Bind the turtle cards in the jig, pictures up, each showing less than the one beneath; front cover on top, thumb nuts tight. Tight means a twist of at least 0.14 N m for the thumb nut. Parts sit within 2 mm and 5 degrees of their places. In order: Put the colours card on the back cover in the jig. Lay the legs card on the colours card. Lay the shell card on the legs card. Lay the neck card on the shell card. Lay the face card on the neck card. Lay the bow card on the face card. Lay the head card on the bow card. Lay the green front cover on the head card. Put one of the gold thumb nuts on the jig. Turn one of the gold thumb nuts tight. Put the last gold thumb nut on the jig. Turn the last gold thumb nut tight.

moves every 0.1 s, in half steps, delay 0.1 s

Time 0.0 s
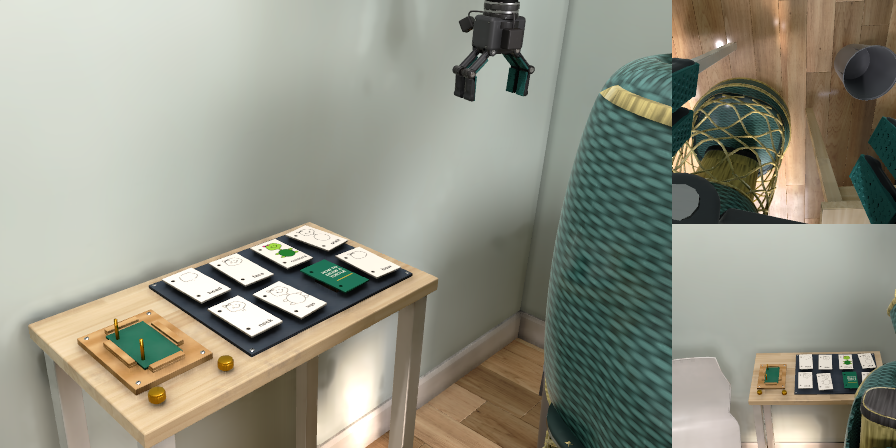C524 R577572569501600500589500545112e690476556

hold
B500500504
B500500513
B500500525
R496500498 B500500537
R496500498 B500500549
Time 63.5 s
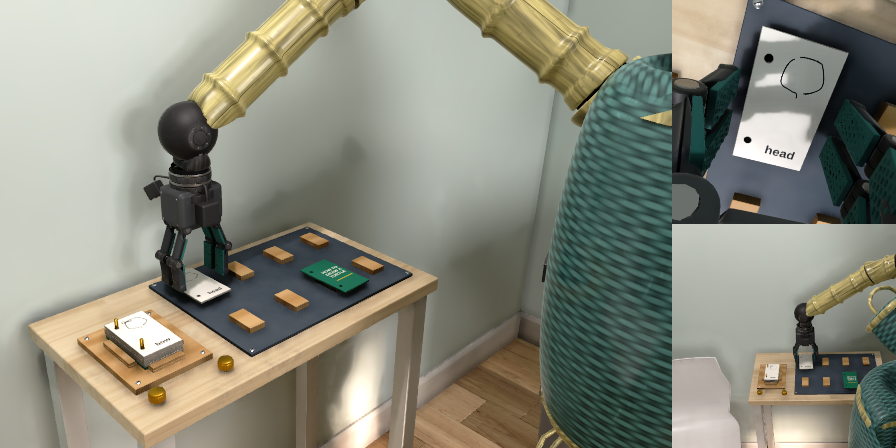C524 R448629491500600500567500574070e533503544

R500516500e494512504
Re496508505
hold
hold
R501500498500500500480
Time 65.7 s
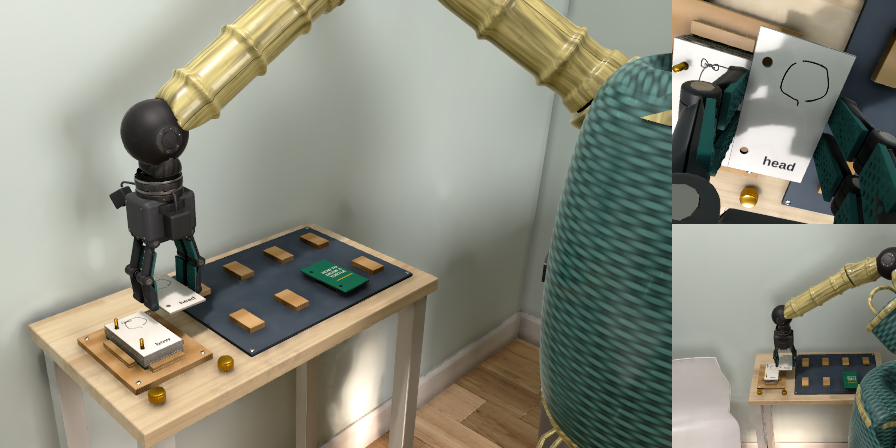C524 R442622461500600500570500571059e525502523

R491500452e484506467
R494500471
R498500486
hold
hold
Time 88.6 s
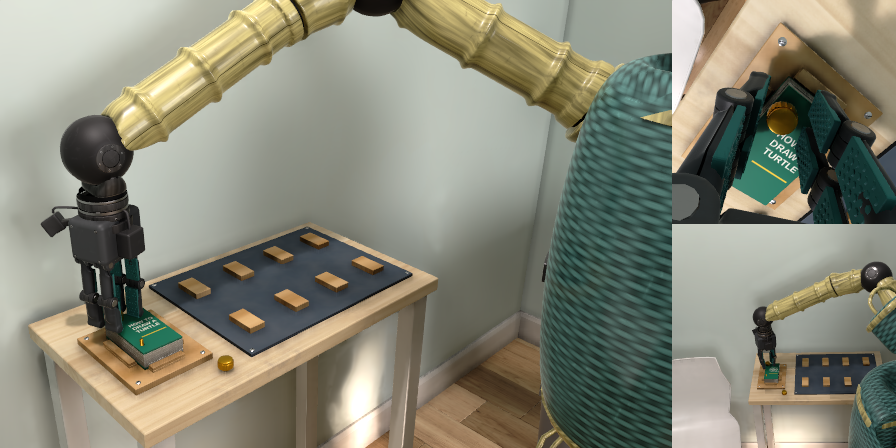C524 R428624453500600500519500598032e515519522

R500500500500394500500
R501500498500394500500e492536527
R500500500502394501500e492538527
R500502500502394501500
R501502498500394500500e493536521
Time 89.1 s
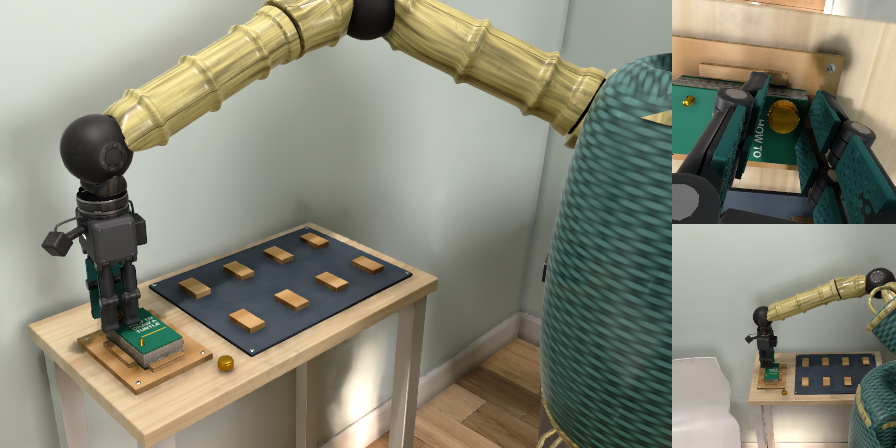C524 R428623453500600500434500575032e513527529

R501500498500396500500
R501502503500396500500e495532520
R501500503502394501500e494534517
R501500498500394500500
R501500498500396500500e494530513
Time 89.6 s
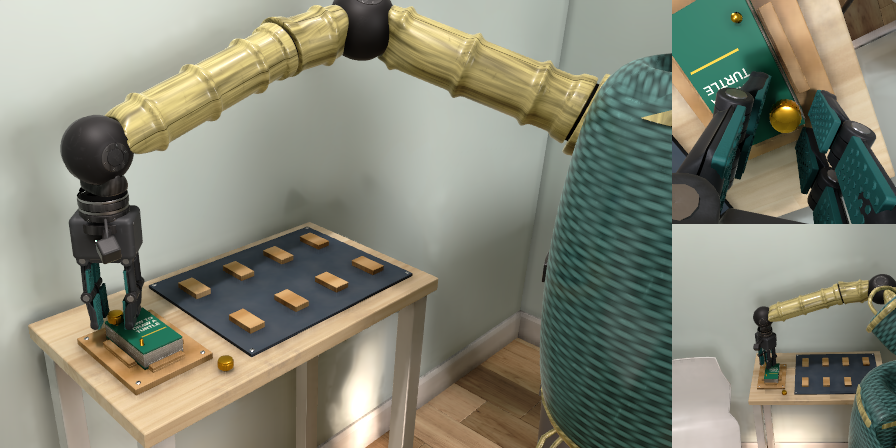C524 R428624453500600500403500476032e512537535

R500500500502394501500
R500500500502394501500e497528512
R501500498501394498500
R500500500501394498500e497526507
R500500500500398500500
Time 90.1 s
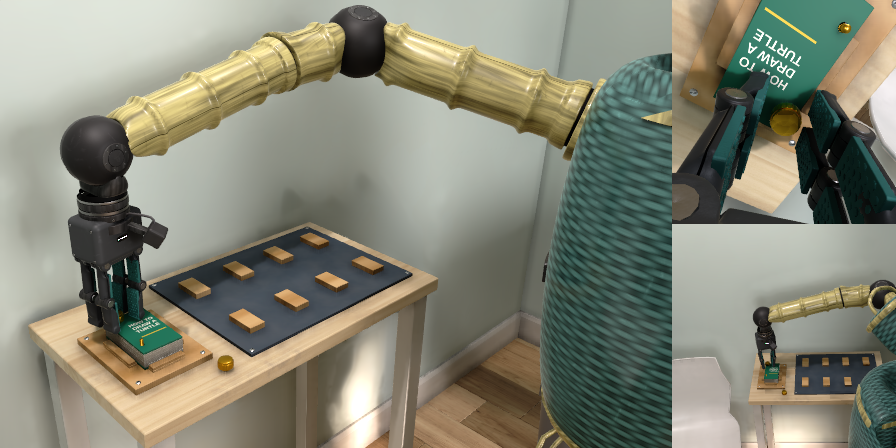C524 R428624453500600500459500409032e511543537

R500502500500410500500e499522508
R501500498500432500477
R501500498500472500500
R500500500500510500500
R500502500500530500500e500500500
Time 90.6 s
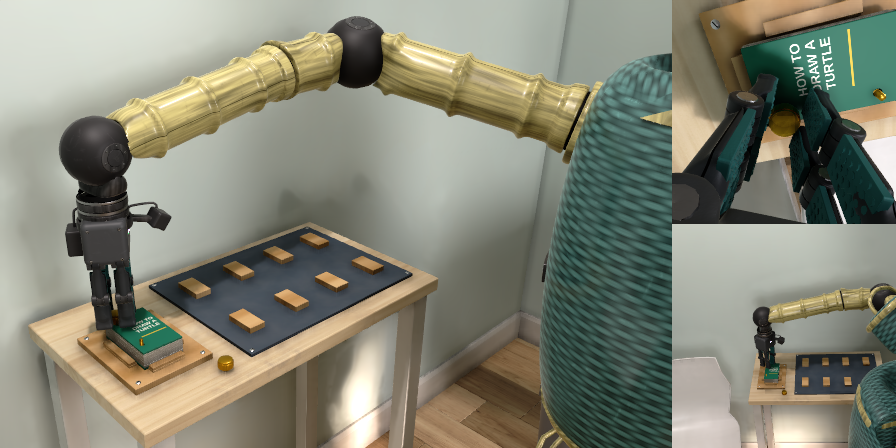C524 R428624453500600500524500403018e510547538

R502504501500540500500
R502504501500566500500e500490496
R502504501500594500500
R502504501500606500500e501480492
R502504501500606500500
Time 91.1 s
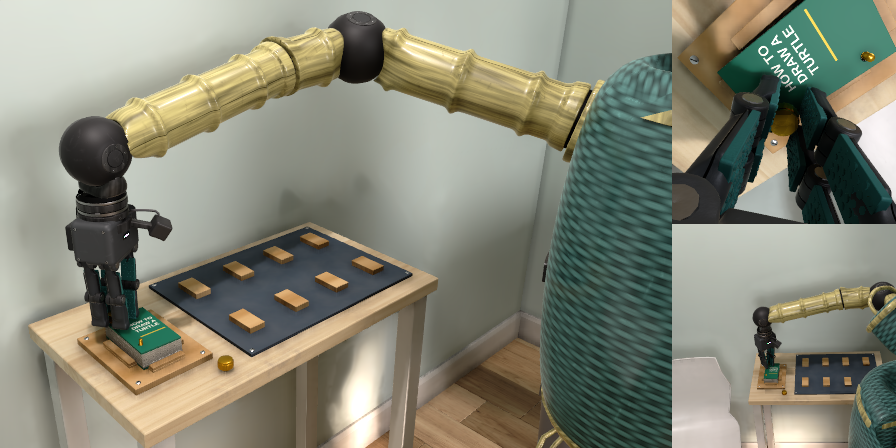C524 R428624453500600500464500407018e511544537

R502504501500606500500e502476490
R502502501500608500500
R501502503500608500500e503474488
R501502503500608500500
R501502503500606500500e504472486
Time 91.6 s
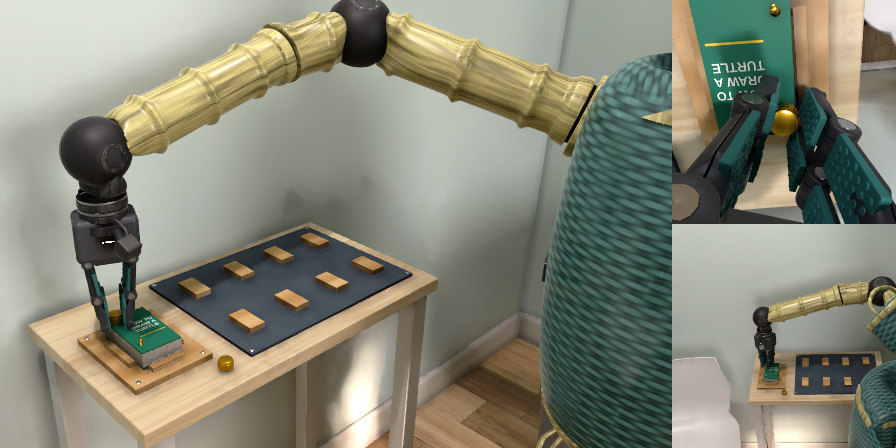C524 R428624452500600500402500480017e512536534

R502502501500606500500
R502502501500608500500e505468480
R502502501501608498500
R502502501501608498500e506466477
R502502501500608500500
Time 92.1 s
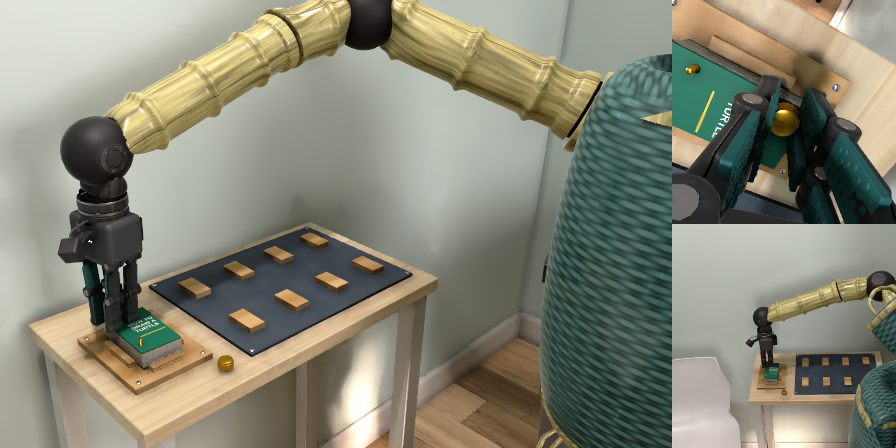C524 R427624453500600500430500571017e513527529

R502502501500606500500e505466474
R503502499500606500500
R503500499498608499500e507464466
R501500498498608499500
R500500500500606500500e507466461
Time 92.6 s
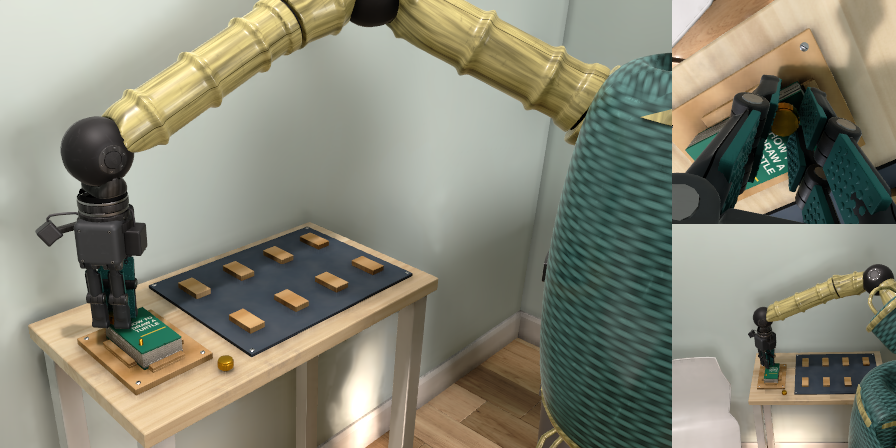C524 R428624453500600500522500598017e515517520

R500500500500606500500
R500500500500606500500e509466456
R500500500500606500500
R501500498500606500500
R501500498500604500500e511468448
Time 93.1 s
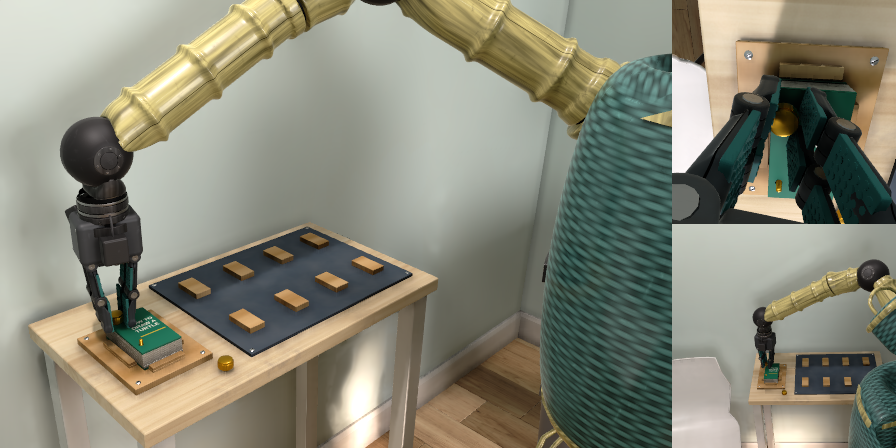C524 R428624453500600500594500534017e518508507

R500498500500590500500
R501498503500570500500
R501498503500540500500
R500498500
hold
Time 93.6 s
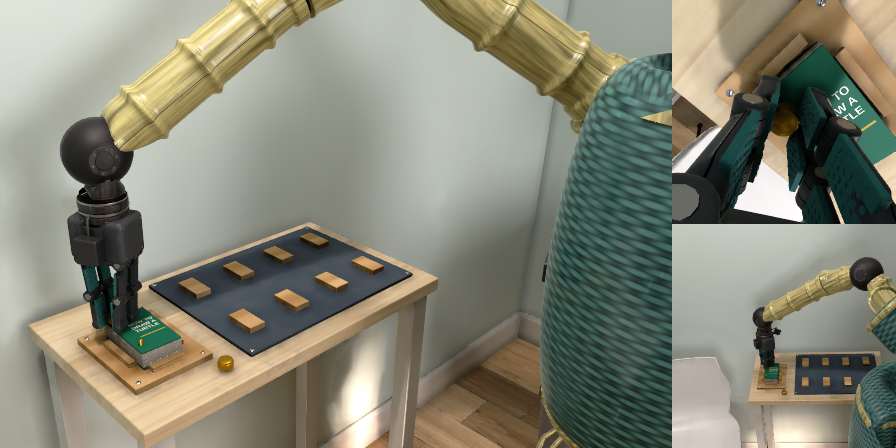C524 R428624453500600501596500472017e520503499

hold
hold
hold
R500500500500490500515
R500498500500478500500e495510520
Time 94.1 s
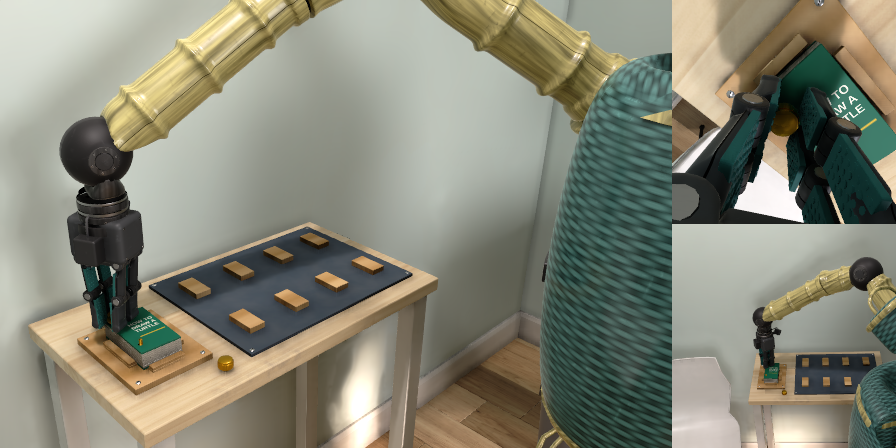C524 R428625453500600500597500475018e519504499

R500496500500468500500
R502496501500458500500
R501498498500434500500
R500500500500408500500e488530550
R499500502501396498500
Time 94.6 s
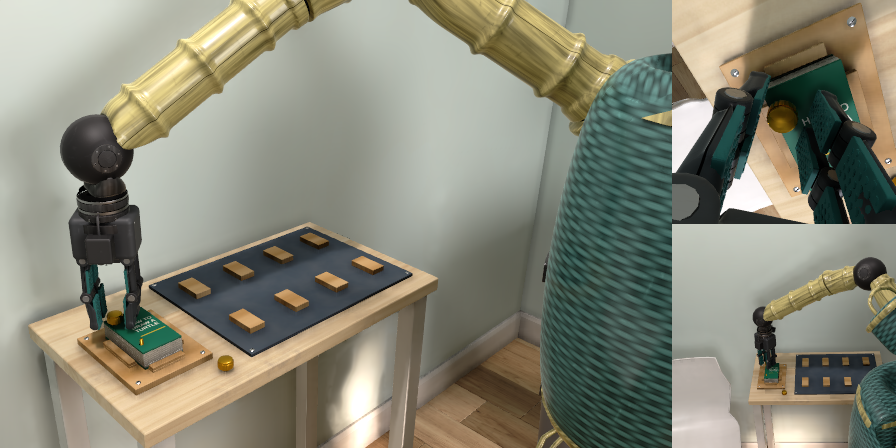C524 R428624453500600500596500529032e518508508

R499500502501396498500e488538551
R501500498500396500500
R502502501500394500500e490538546
R502502501500394500500
R500500500500394500500e492538538
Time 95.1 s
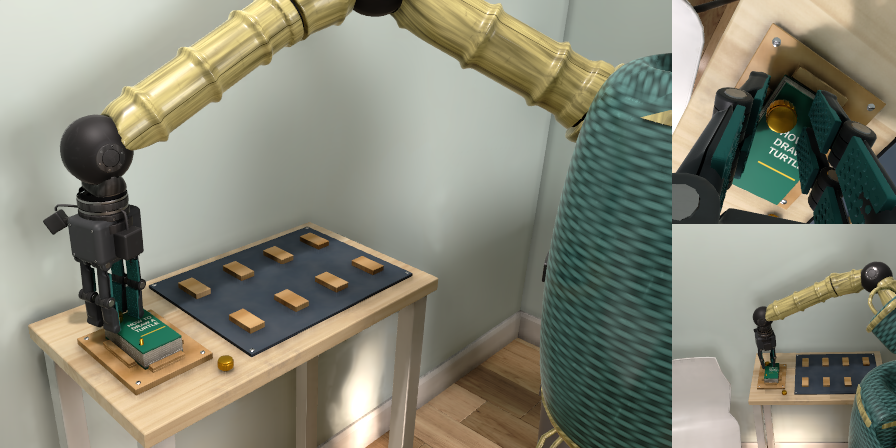C524 R428624453500600500528500596032e515518521

R501500498502396501500e491540535
R500500500502396501500
R500500500500394500500e492536527
R501500498500394500500
R500502500500396500500e494536523
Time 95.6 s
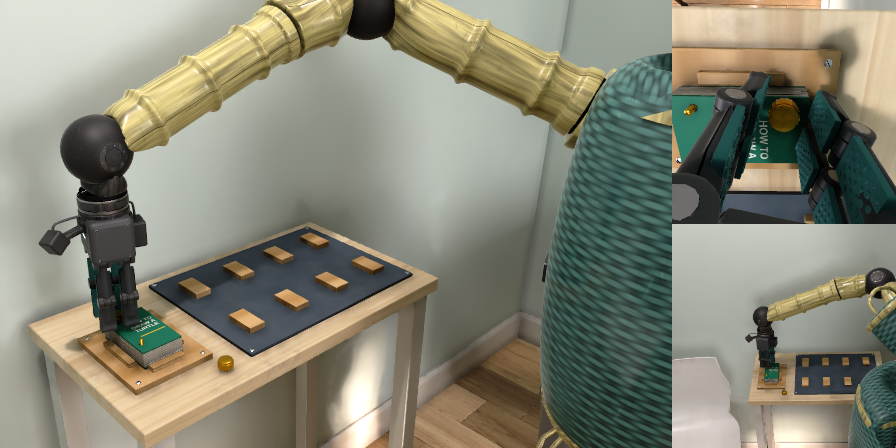C524 R428624453500600500442500582032e513526528

R500502500500394500500
R500500500500394500500e494536519
R500498500502394501500e494534517
R500500500502394501500
R501502498500394500500e494530513
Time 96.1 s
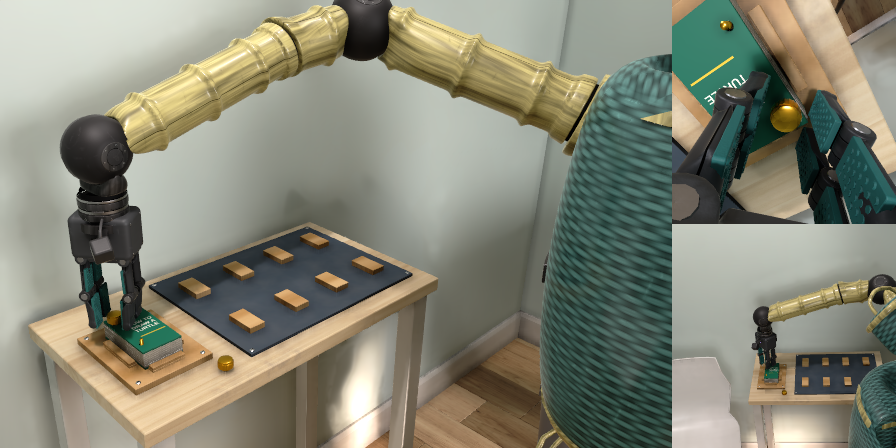C524 R428624453500600500401500486032e512536534

R501500498500394500500e495532515
R502502501500394500500
R500500500502396501500e496526509
R501500498502396501500
R500500500500396500500e498526510
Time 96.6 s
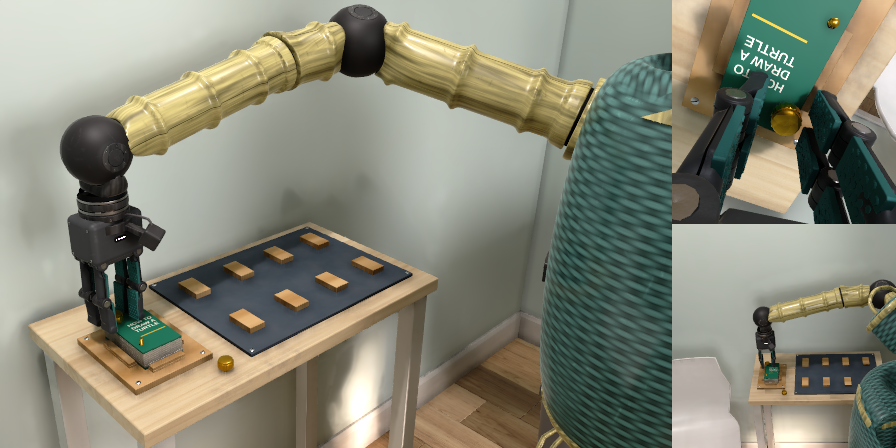C524 R428624453500600500458500409032e511544537

R500500500500396500500
R500502500501410498500e499520506
R501500498500432500476
R500500500500472500500
R499500502500508500500
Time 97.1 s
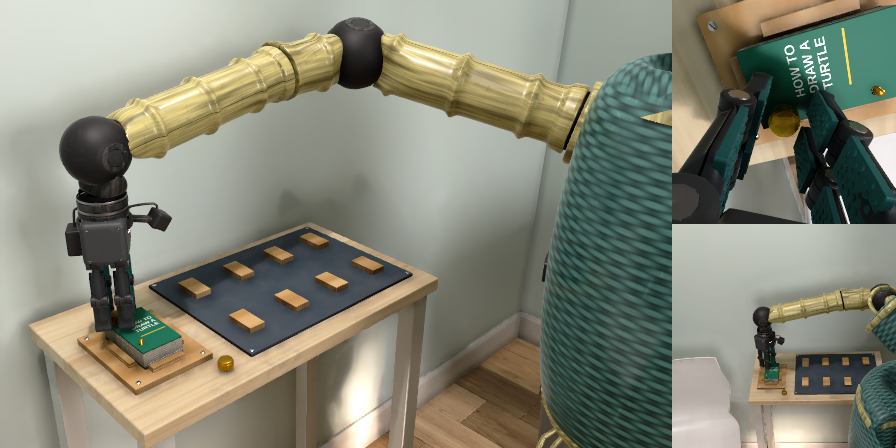C524 R428624453500600500525500403018e510548539

R500502500500530500500e500500500
R502504501500542500500
R502504501500564500500e500490496
R502504501500588500500e501484494
R502504501500602500500e501480492
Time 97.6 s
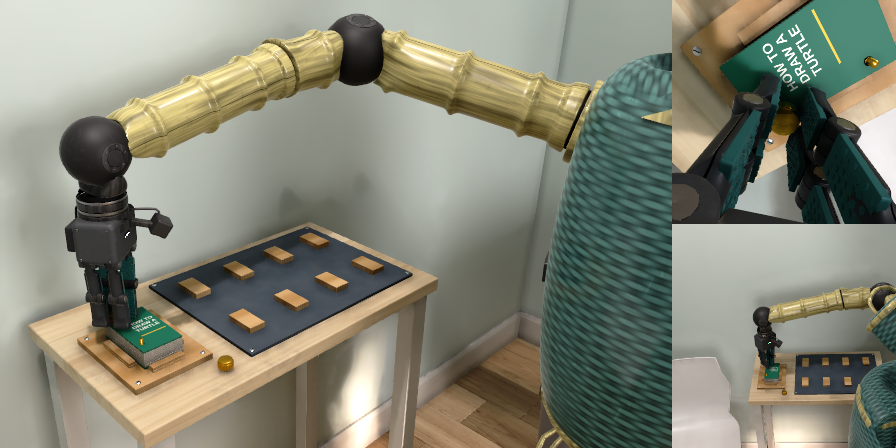C524 R428624453500600499475499403017e511546538

R502504501501606498500
R502502501501606498500e502478490
R502502501500608500500
R502502501500606500500e503474488
R502502501500606500500
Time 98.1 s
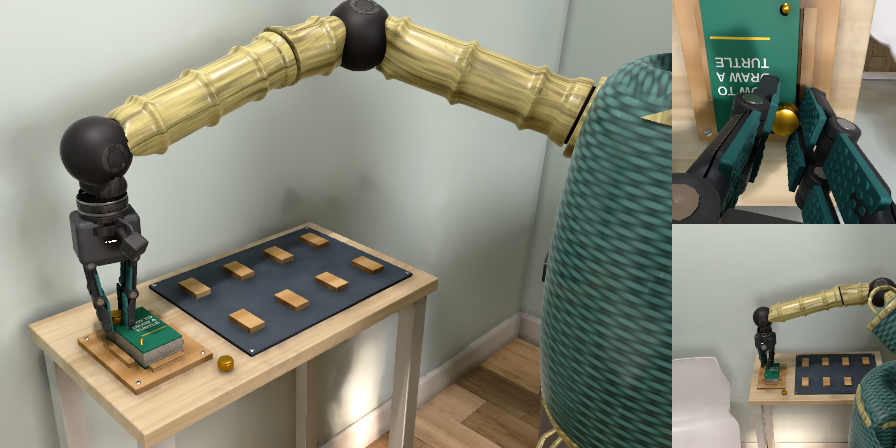C524 R428624453500600499409499459017e511540536

R502502501500608500500e504472486
R502502501500608500500
R502502501501606498500e504470482
R502502501500606500500
R502502501500608500500e505468478
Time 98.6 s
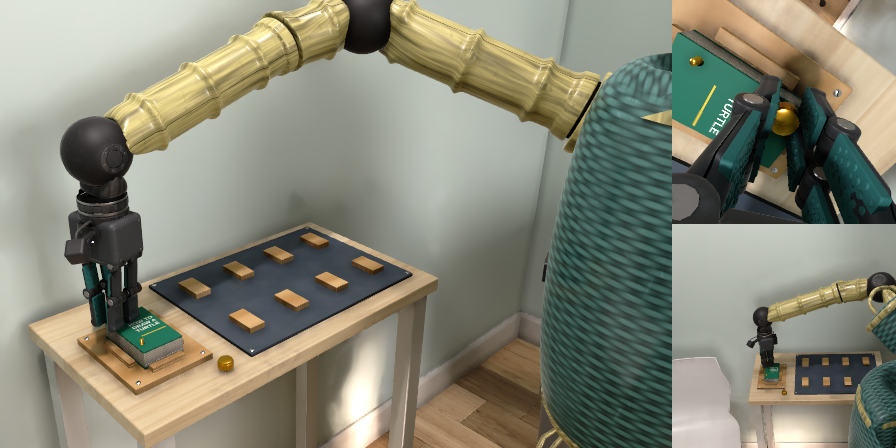C524 R428624453499600500422500563017e513530531

R502502501500608500500
R502502501501608498500e506466472
R502500501501606498500
R502500501500606500500e506464468
R502500501500608500500
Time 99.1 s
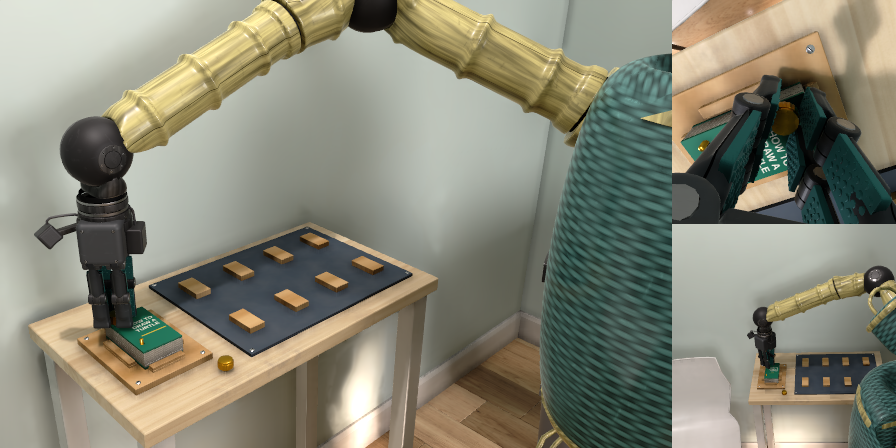C524 R428624453500600500510500599017e514521523

R500500500498608499500e508464464
R500500500500608500500
R500500500500606500500e508464458
R500500500500606500500
R500500500500606500500e511466452
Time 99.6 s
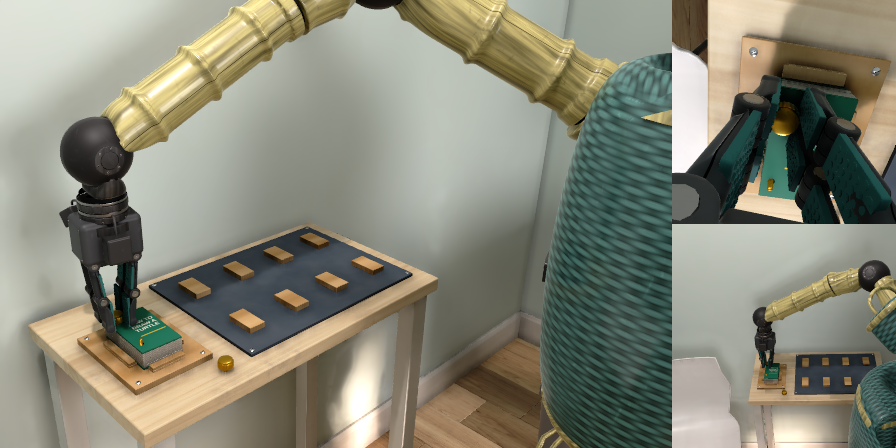C524 R428624453500600500590500544017e517511512

R500500500500604500500
R500498500500590500500
R500498500500572500500e509480465
R500498500500542500500
R501498498500516500500
